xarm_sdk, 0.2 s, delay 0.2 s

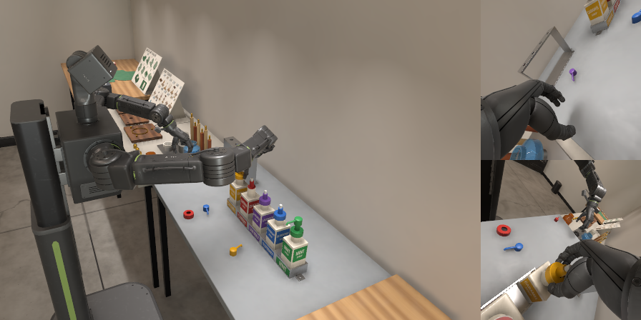R 540 -127 155, 0 0 -100, -30 95 0, 34, tips 12 15 104, 20 61 105, 5 62 105, -8 34 55, -18 33 50. L 454 270 89, 0 0 -100, -87 50 0, 45, tips 12 -11 104, 20 -68 105, 5 -68 106, -8 -34 55, -18 -33 50. Base. Camera -46 -1177 829, 43 78 -45, 88 -47 4
right.set_servo_cartesian([540.4, -127.3, 155.0, -179.9, -0.2, -162.5])
right.set_gripper_position(357)
right.move_thumb(11.9, 15.2, 104.3)
right.move_index(20.2, 61.5, 105.4)
right.move_middle(5.3, 61.7, 105.5)
right.move_ring(-8.2, 33.6, 54.8)
right.move_little(-18.2, 33.1, 49.6)
left.set_servo_cartesian([453.7, 269.6, 88.8, 179.9, -0.2, -119.9])
left.set_gripper_position(474)
left.move_thumb(12.4, -10.6, 104.2)
left.move_index(19.9, -68.1, 105.2)
left.move_middle(5.4, -68.2, 105.5)
left.move_ring(-8.3, -33.6, 55.2)
left.move_little(-17.8, -33.0, 49.8)
base.move(0.0, 0.0, 0.0)

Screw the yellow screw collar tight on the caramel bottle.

right.set_servo_cartesian([540.7, -130.4, 155.2, -179.8, -0.1, -214.6])
right.set_gripper_position(190)
right.move_thumb(14.2, 29.6, 101.6)
right.move_index(19.2, 55.5, 104.4)
right.move_middle(5.3, 54.2, 103.4)
right.move_ring(-8.2, 33.6, 50.8)
right.move_little(-17.1, 34.1, 46.8)
left.set_servo_cartesian([453.2, 268.8, 89.4, 179.9, -0.1, -119.9])
left.set_gripper_position(475)
left.move_thumb(12.5, -10.4, 104.1)
left.move_index(19.9, -67.6, 105.2)
left.move_ring(-8.3, -33.6, 55.0)
left.move_little(-17.6, -33.0, 49.9)
